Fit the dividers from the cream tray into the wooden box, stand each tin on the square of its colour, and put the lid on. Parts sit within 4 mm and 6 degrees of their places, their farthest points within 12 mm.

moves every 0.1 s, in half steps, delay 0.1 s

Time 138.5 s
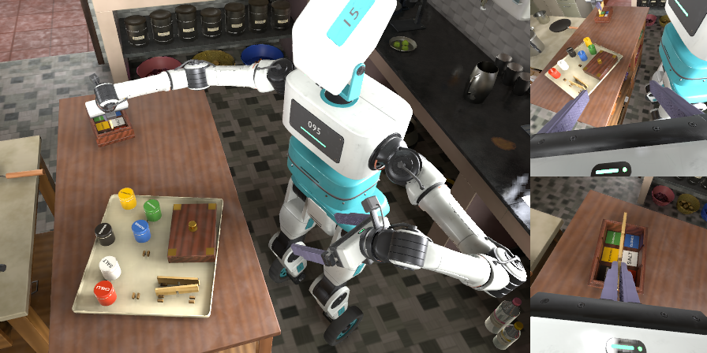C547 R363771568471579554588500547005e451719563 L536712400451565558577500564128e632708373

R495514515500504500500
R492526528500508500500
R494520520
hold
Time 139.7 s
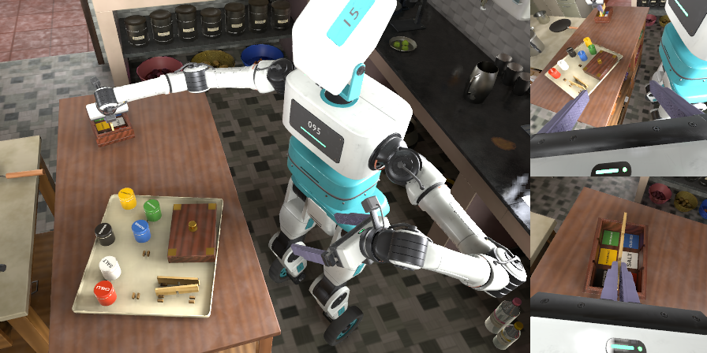C547 R362777572473578556590500544005e451721561 L536712400451565558577500564128e632708373

hold
hold
R498502502498500498500
hold
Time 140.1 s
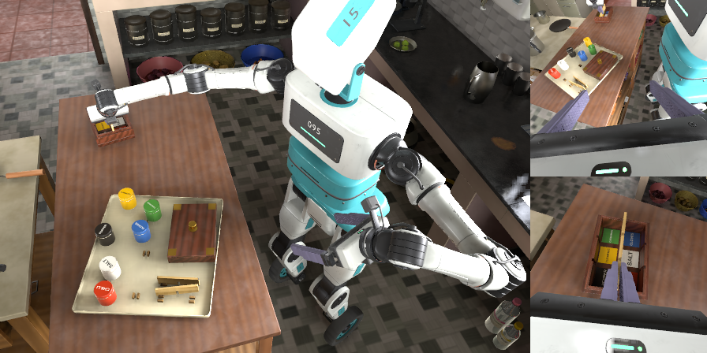C547 R362779572473579555590500544005e451721561 L536712400451565558577500564128e632708373

hold
R500518500
R500532500
R500536500
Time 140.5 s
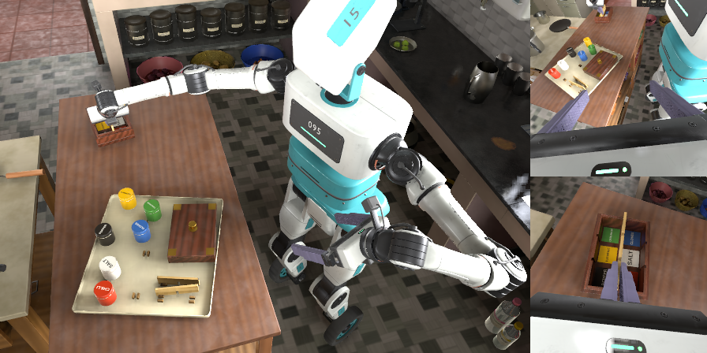C547 R362782572473579555590500544005e451723560 L536712400451565558577500564128e632708373

R500528500
R500516500
hold
hold
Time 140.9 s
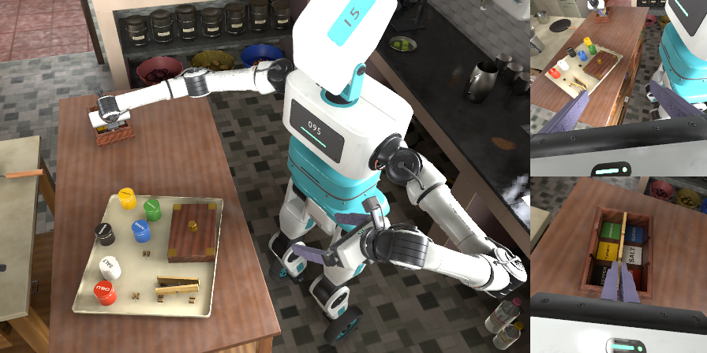C547 R362786572473579555590500544005e451724559 L536712400451565558577500564128e632708373

R500506500500500500515
hold
hold
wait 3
R500494500
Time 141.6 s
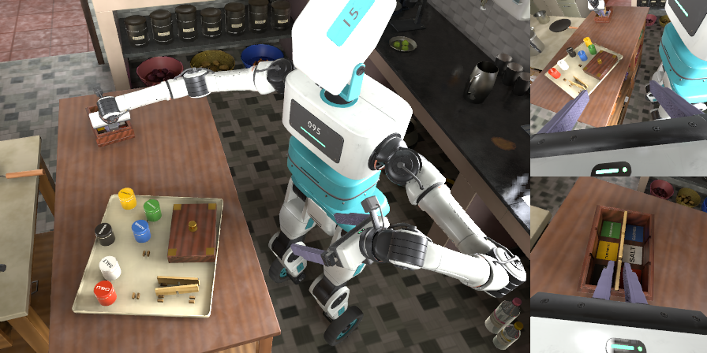C547 R362786572473579555590500544020e451724559 L536712400451565558577500564128e632708373

R500476500
R502454498
R510436479500494498500
R519430457500488498500
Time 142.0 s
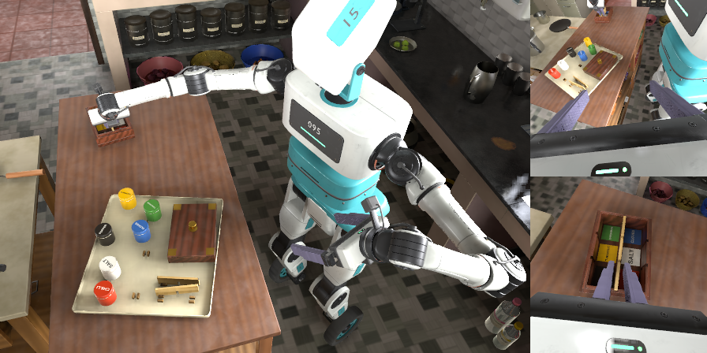C547 R363779571473579555590500544020e451721562 L536712400451565558577500564128e632708373

R532448433500484500500
R542474416500482500500
R547492409502482500500
R546500405500480498500e500504498
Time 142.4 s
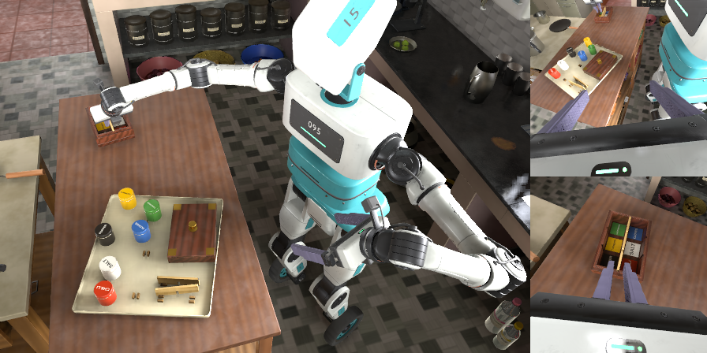C547 R370769555465579551583500556020e453720567 L536712400451565558577500564128e632708373

R546504403500480498500e498504492
R546502403500480498500e494506483
R548504403500480498500e491500479
R546502405500480500500e488492476
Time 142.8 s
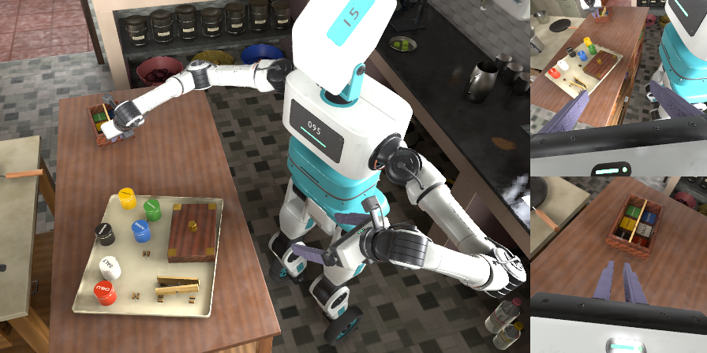C547 R380770534458579545573500568020e452721564 L536712400451565558577500564128e631708373

R544500406500480500500e487490472
R546502403500480498500e486490464
R546502403500480498500e484488458
R546500405498480498500e483486455
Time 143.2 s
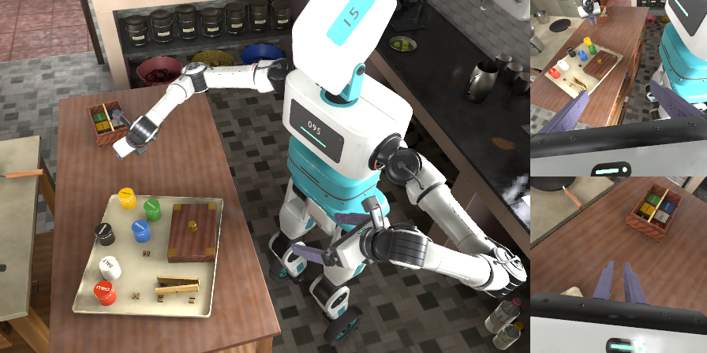C547 R390770513452579538561500579020e449718556 L536712400451565558577500564128e632708373

R546500405498480498500e485484452
R548500405500480498500e486480446
R546500405500480500500e488484439
R546500405500480500500e490480439
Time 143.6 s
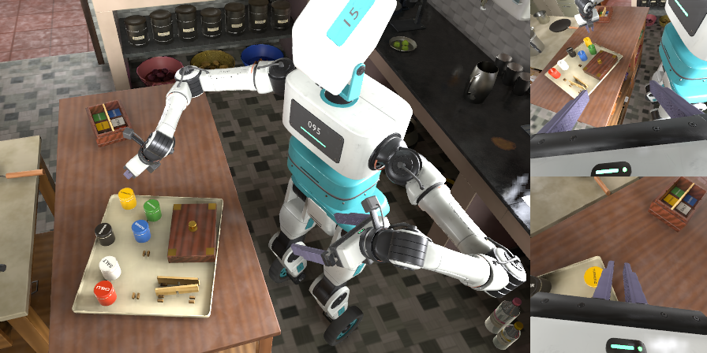C547 R401770492447579530549500587020e445715544 L536712400451565558577500564128e632708373

R546500405500480498500e494482436
R548500403500480498500e498486429
R548502403500480500500e502486428
R546500405498480500500e506492429
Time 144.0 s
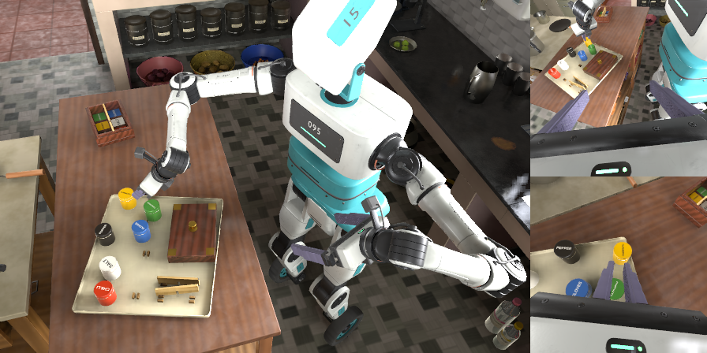C547 R411770470443579522534499594020e445711528 L536712400451565558577500564128e632708373

R546500405498480498500e511500432
R548500405500478498500e515500431
R548500403500478500500
R548500403500480500500
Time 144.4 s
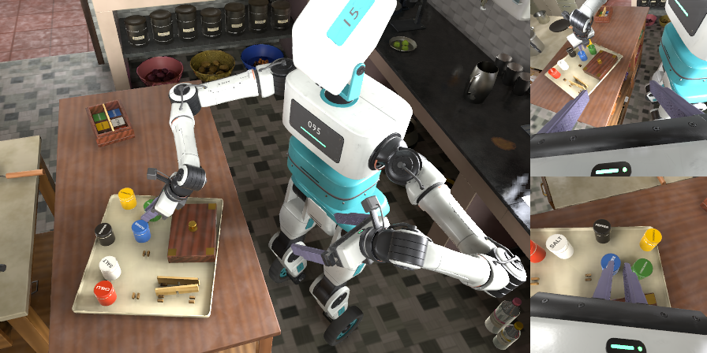C547 R422770449441580512519499598020e448711512 L536712400451565558577500564128e631708373

R548500405498480500500
R548500405498478500500
R548500405498478500500
R548500405500480500500
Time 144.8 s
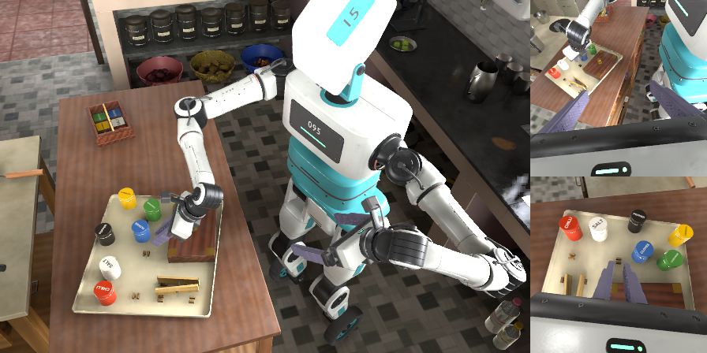C547 R433770428439579503504500600020e456711496 L536712400451565558577500564128e631708373

R546504403500480500500
R545506408498480500500
R533512429498486500500
R520516452
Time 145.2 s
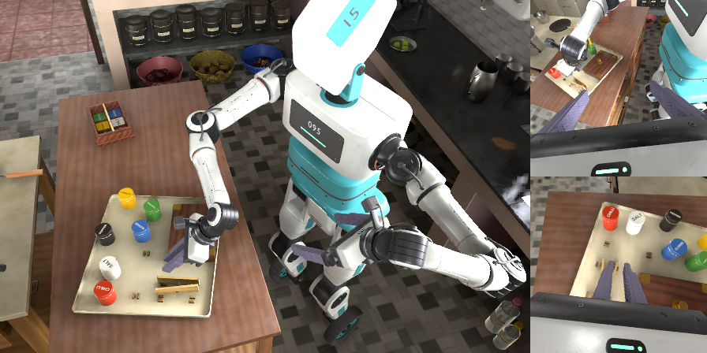C547 R443771407439579494489499599020e466711483 L536712400451565558577500564128e631708373

R509512475
hold
hold
hold
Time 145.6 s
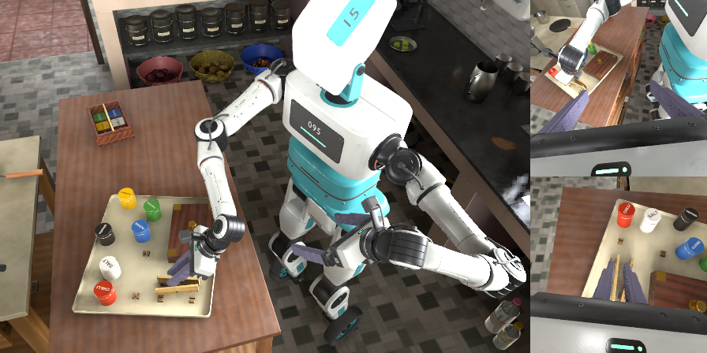C547 R444773403439579493488500599020e469712480 L536712400451565558577500564128e631708373

R491520498
R485540497
R479554499500498500500
R477560497
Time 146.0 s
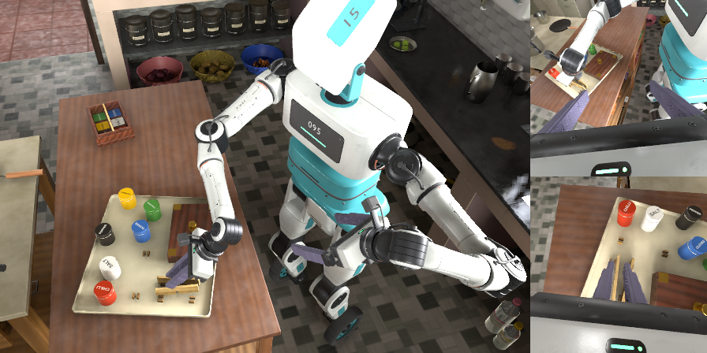C547 R443777402439579493488500599020e470714480 L536712400451565558577500564128e632708373

R479550497
R487534499
R494516499
hold
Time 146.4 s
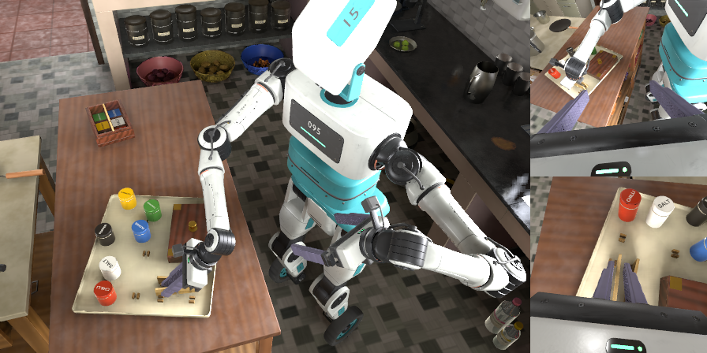C547 R438788402440579493487500599020e471719480 L536712400451565558577500564128e632708373

hold
R500500500500500500480
hold
hold
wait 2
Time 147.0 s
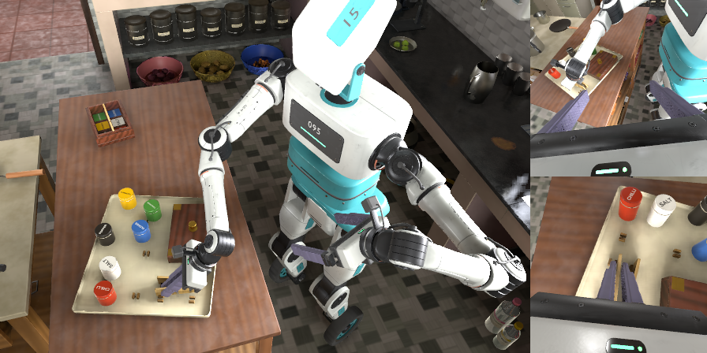C547 R438789402440579492487500599005e472720480 L536712400451565558577500564128e632708373

hold
R500496500
R500476500
R498454502
R493432514
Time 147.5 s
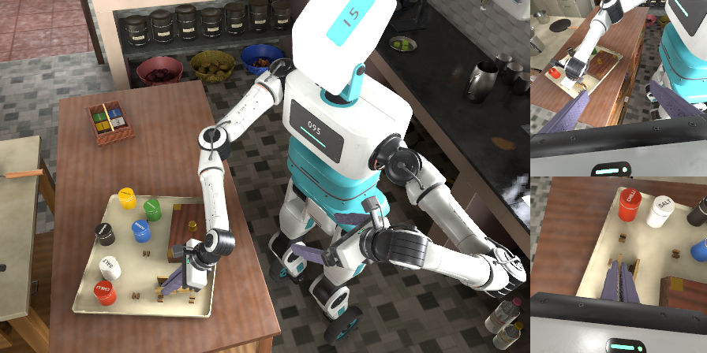C547 R438785402439579492487500599005e470717481 L536712400451565558577500564128e632708373

R483418533500498498500
R469434561500496498500
R458462584502494500500
R452484593
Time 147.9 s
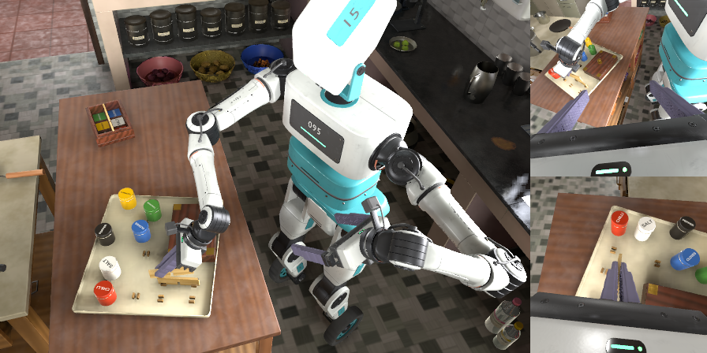C547 R433770411440579490485501599005e457710494 L536712400451565558577500564128e632708373

R450494596502496500500
R451500598500494500500
R451502599500494500500
R451504599502496500500
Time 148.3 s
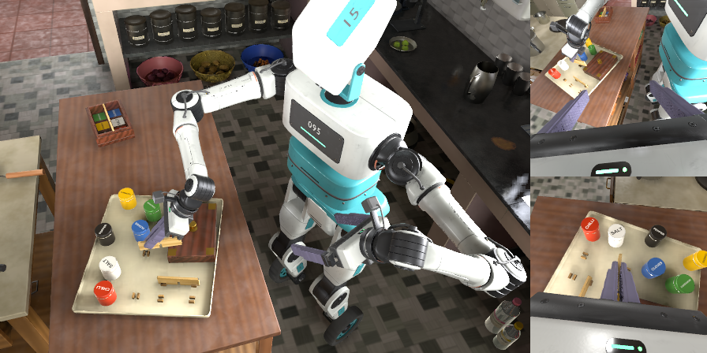C547 R424769430440579488481501598005e448709511 L536712400451565558577500564128e632708373

R451502598502496500500
R450500596502496500500e490486607
R452500595500496500500e498484607
R452500597500496500500
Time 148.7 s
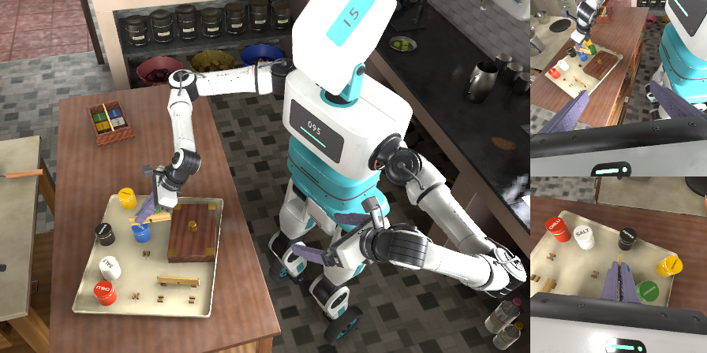C547 R411769454441579486477500597005e444707542 L536712400451565558577500564128e632708373

R451500598502494500500
R450500596
R452502595500496500500
R452502597500494500500
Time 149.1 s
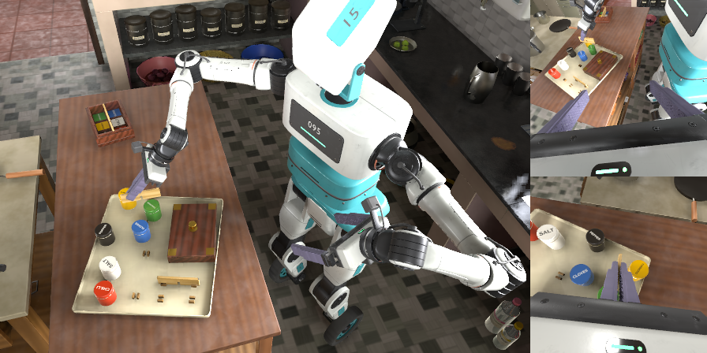C547 R402769473441579484473500596005e447706559 L536712400451565558577500564128e632708373

R451500598500494500500
R450498596500496500500
R452500595500496500500
R451500598500494500500
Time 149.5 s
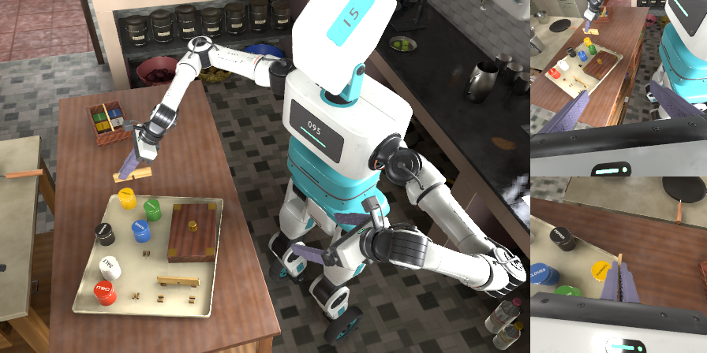C547 R391769495442579481469500595005e456704577 L536712400451565558577500564128e631708373

R451500598500494500500
R452500597500496500500
R452500595500496500500
R450500596500494500500
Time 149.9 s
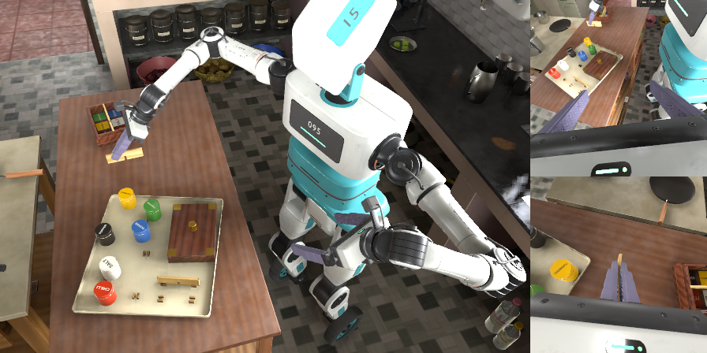C547 R380769517443579479465500594005e464702589 L536712400451565558577500564128e631708373

R451500598500494502500
R452500597500494502500
R452500595502494500500
R450500596502494500500
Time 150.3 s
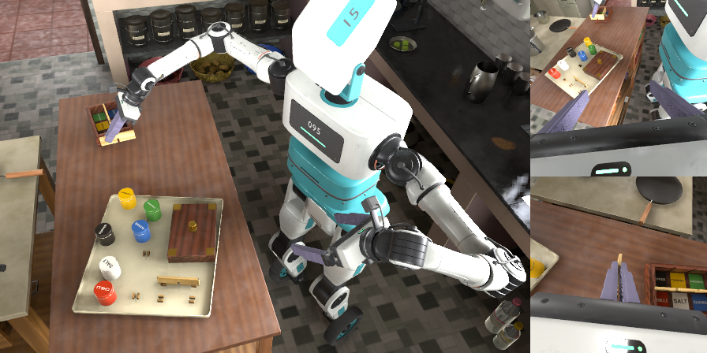C547 R369769538444579476461501592005e469701594 L536712400451565558577500564128e631708373

R452502595
R452508595500496502500
R455514590500494502500
R465522570
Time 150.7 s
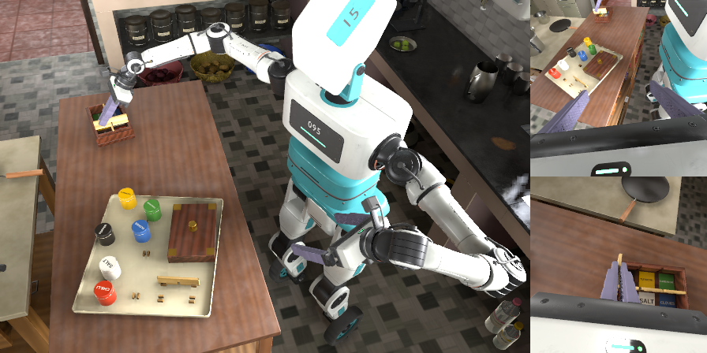C547 R357770562445579474457501590005e466703591 L536712400451565558577500564128e632708373

R477526544e476506477
R488518521 Le500498500
hold
R500502502
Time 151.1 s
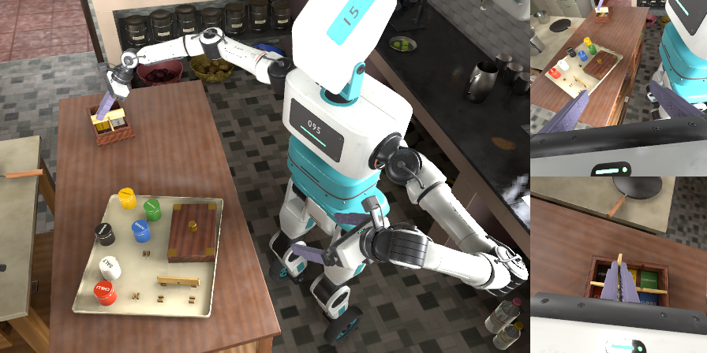C547 R353775571445579473457500590005e463704588 L536712400451565558577500564128e632708373

hold
hold
R502506500
R502512500
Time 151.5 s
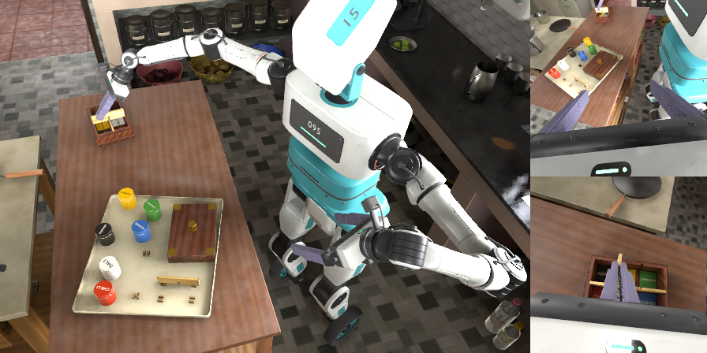C547 R353775571445579473457500590005e463704588 L536712400451565558577500564128e632708373

R502512500
R500512500
R500514500
R500516500
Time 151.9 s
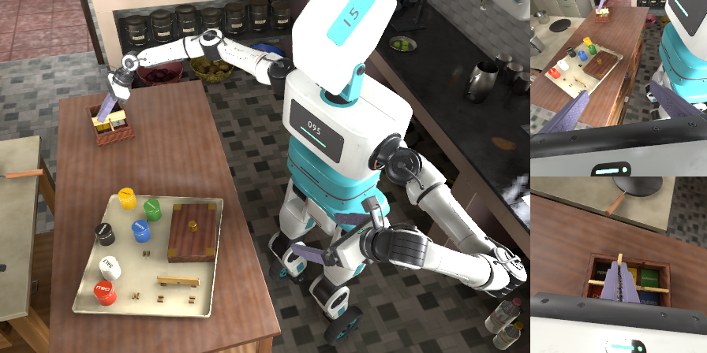C547 R353778571445579473457500590005e463705587 L536712400451565558577500564128e632708373

R502512500
hold
hold
R500518500
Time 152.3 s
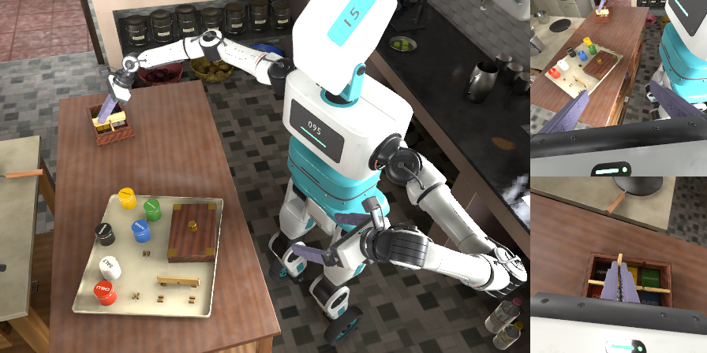C547 R353778571445579474457500590005e463705587 L536712400451565558577500564128e632708373

R500532500
R500538500e491506490
R500540500e491506488
R502536500
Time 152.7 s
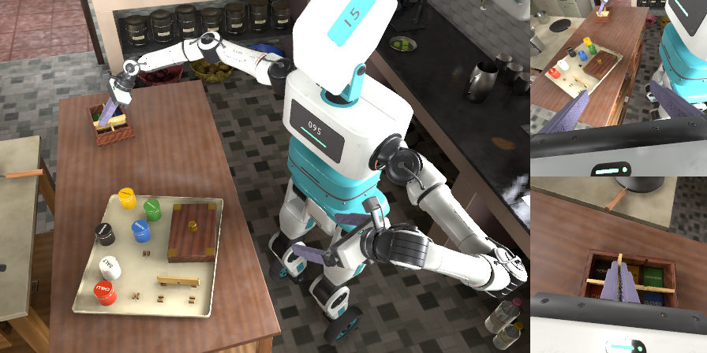C547 R353783571445579473457500590005e462706586 L536712400451565558577500564128e632708373

R502528500
R502518500
hold
R502510500
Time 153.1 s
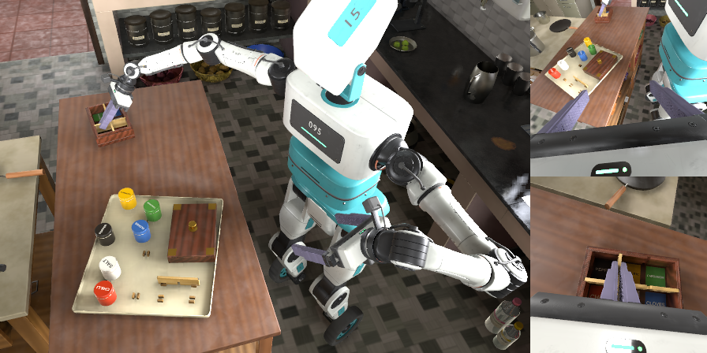C547 R353785571444579473457500590005e461707585 L537712400451565558577500564128e632708373

R502506500502498498500
hold
hold
R502506500500500498519
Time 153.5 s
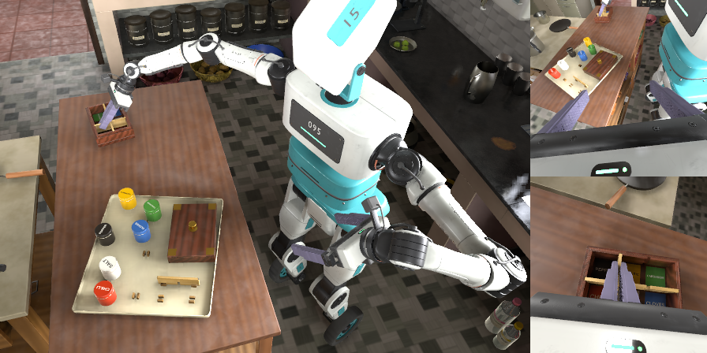C547 R353785571445579473456500590005e461707585 L536712400451565558577500564128e632708373

hold
hold
hold
R500494500
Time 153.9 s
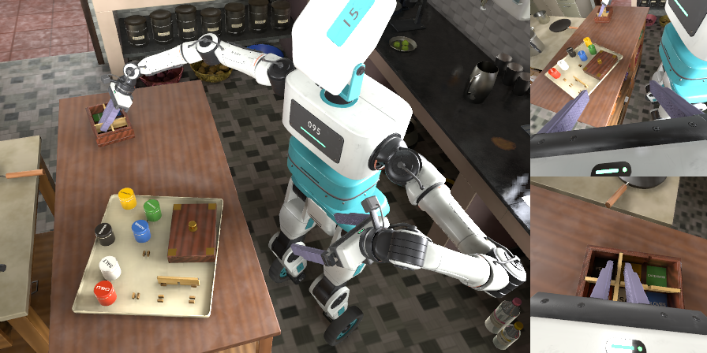C547 R353786571445579473456500590024e461707585 L536712400451565558577500564128e632708373

R500474500
R502452498
R515434478500502500500
R531432454500504500500
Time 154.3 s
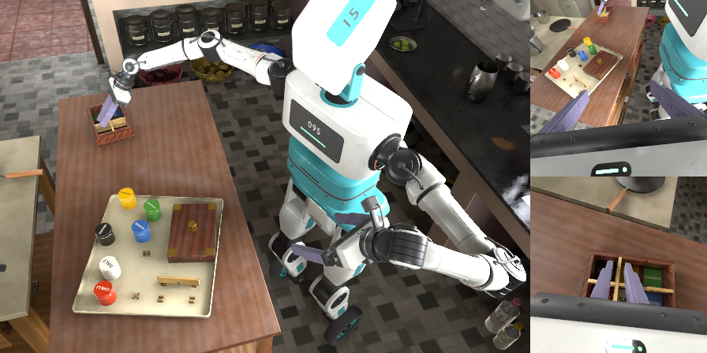C547 R354779570445579473457500590024e462705587 L536712400451565558577500564128e632708373

R544452432500506500500
R553476418500508500500
R558492411500508500500
R559500408500508498500
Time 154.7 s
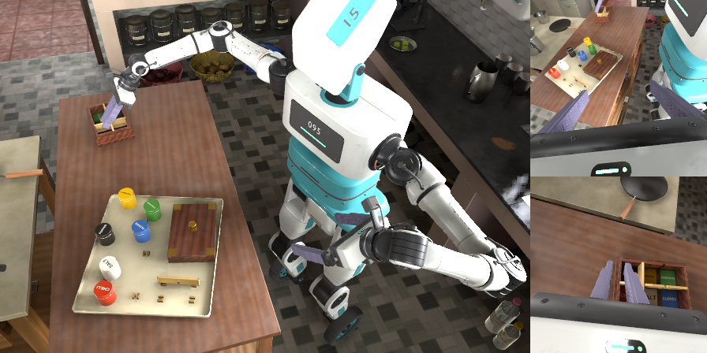C547 R364770554444579477461500592024e470701595 L536712400451565558577500564128e632708373

R559502408500508498500
R557502409500508500500
R557502409498508500500
R559500408498508498500
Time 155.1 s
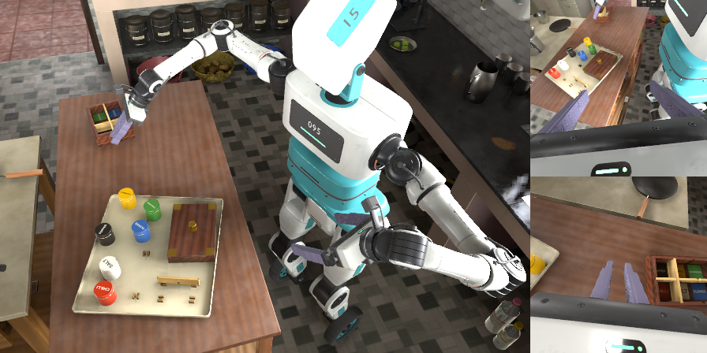C547 R379770531442579481468499595024e471701595 L536712400451565558577500564128e631708373

R559500410500508498500
R558500411500508498500
R557500409500508498500
R557502409500508500500e454506451
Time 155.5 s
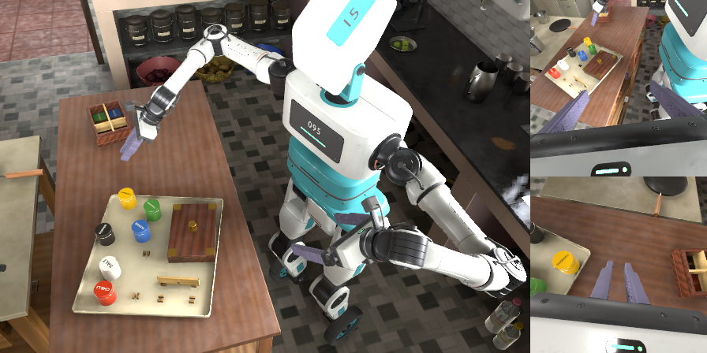C547 R390770514442579484473500596024e466702591 L536712400451565558577500564128e632708373

R559502410500508500500e454504443
R558498411500508500500e451506431
R559502410500508498500e451508421
R558500411500508498500 Le500502500
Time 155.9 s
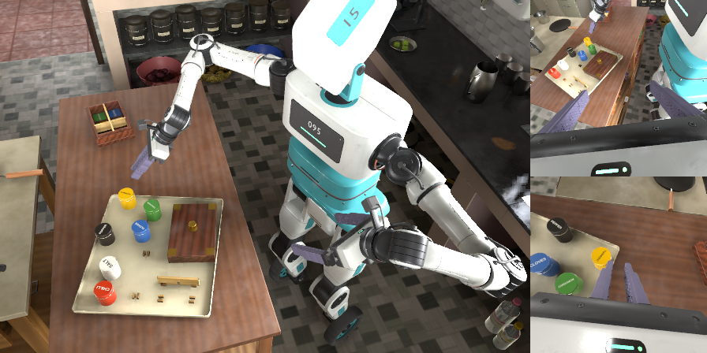C547 R405770491440579488480500598024e453704573 L536712400451565558577500564128e631709373

R558500411500508500500
R559502410500508500500
R559502410500508498500
R557500409500508500500
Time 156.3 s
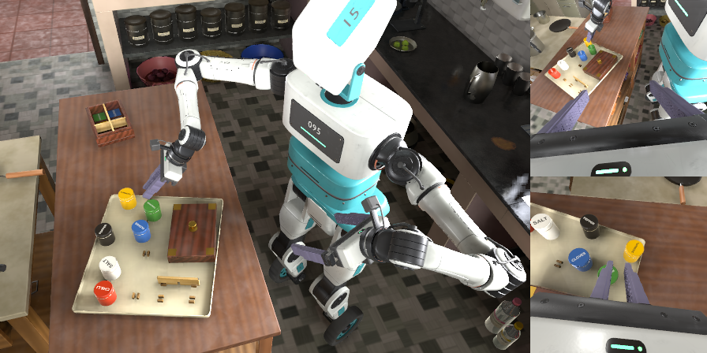C547 R418770471440580492486500599024e445707550 L536712400451565558577500564128e631708373

R559500410500508500500
R559500410500508500500
R558500411500508500500
R557500409498508500500
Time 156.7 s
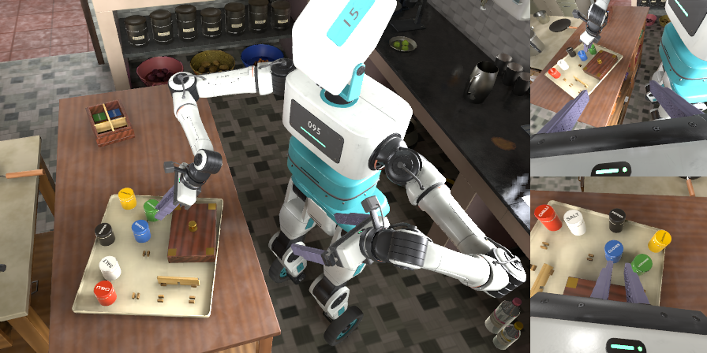C547 R431770451440580496493499600024e445710524 L536712400451565558577500564128e631708373

R559500410498506500500e530502389
R559500410500506500500e537484391
R559500410500506500500e546486395
R559500408500508498500e555498401
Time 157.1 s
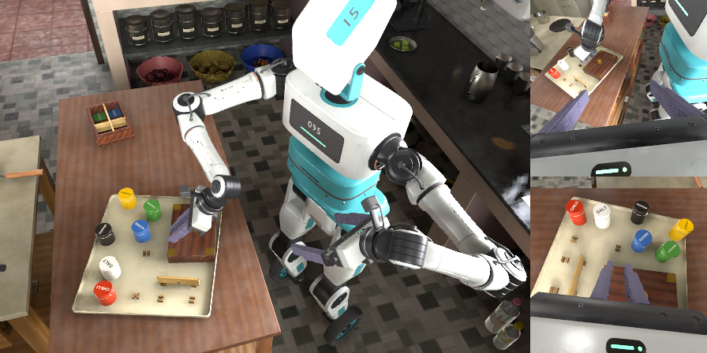C547 R442770434439579499498499600024e451709505 L536712400451565558577500564128e632708373

R558504411498508498500e564506405
R556506413498506500500e569506416
R543512429
R526516451498500500500
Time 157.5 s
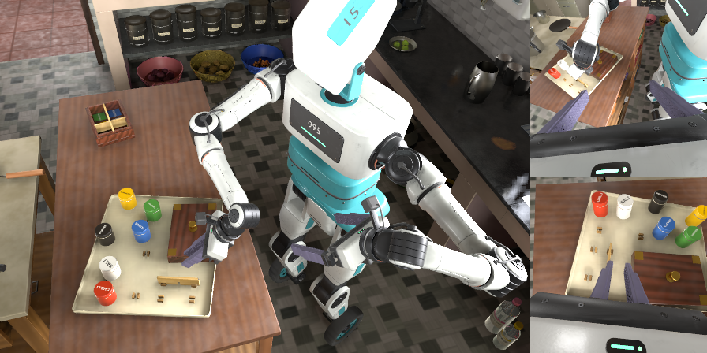C547 R455771414440580503504499600024e465710484 L536712400451565558577500564128e632708373

R511512475
hold
hold
R498500500500500500500
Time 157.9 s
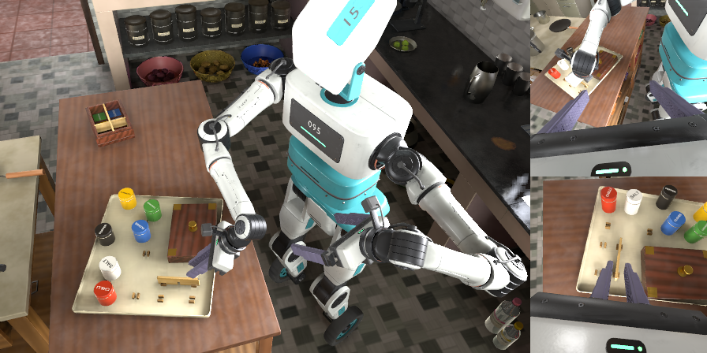C547 R457773410440580502504500600024e471711478 L536712400451565558577500564128e632708373

hold
hold
R492518500
R484540500
